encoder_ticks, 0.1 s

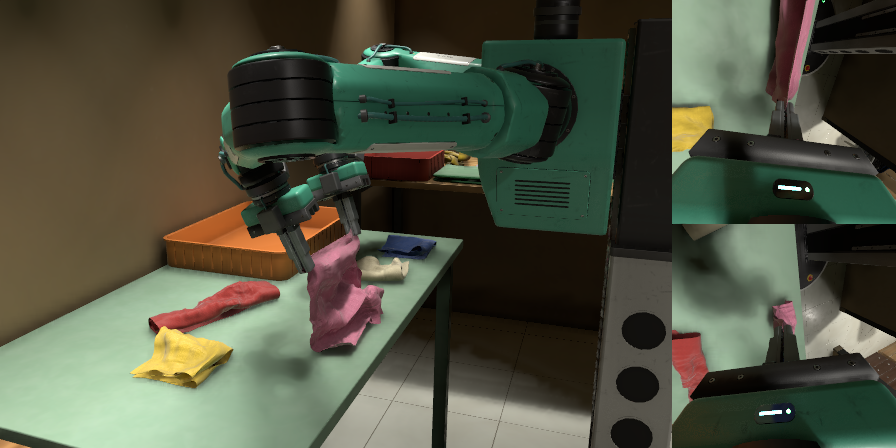R joints 97 16 -106 108 -64 66 -5, 397 51 155, -37 16 -92, -93 1 37, 2. L joints 102 63 -113 122 111 -81 -34, 399 273 155, -36 -15 -92, -93 0 37, 2. Torso joints 643. Base. Camera -22 1191 489, 36 -90 -26, -93 -37 -1
3157,2227,839,3282,1314,2797,1996,2,3211,2765,757,3440,3308,1125,1657,2,643,0,0,2048

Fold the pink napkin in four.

3136,2214,819,3234,1316,2804,1954,3,3187,2732,742,3392,3299,1139,1631,3,644,0,0,2048
